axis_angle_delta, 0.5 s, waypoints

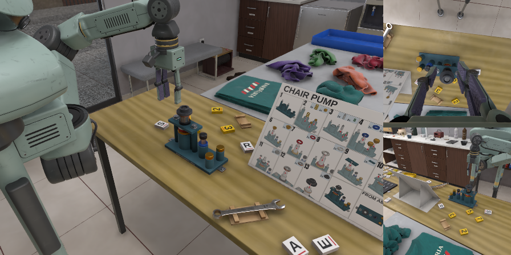R 552 1 239, 0 0 -100, -11 99 0, 46. Base. Camera 83 -575 598, 58 61 -54, 71 -70 -2

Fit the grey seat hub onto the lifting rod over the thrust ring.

done
